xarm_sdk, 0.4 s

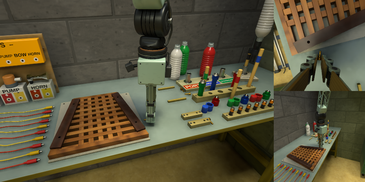R 613 -535 35, 0 -1 -100, 92 -39 0, 12. Base. Camera 152 -356 429, 84 -23 -50, -27 -96 -2
arm.set_servo_cartesian([612.7, -534.7, 35.4, 179.8, 0.3, 67.0])
arm.set_gripper_position(59)
base.move(0.0, 0.0, 0.0)

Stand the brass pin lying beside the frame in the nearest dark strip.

arm.set_servo_cartesian([598.8, -520.4, 71.4, 180.0, -0.1, 53.3])
arm.set_gripper_position(0)
base.move(0.0, 0.1, 0.0)
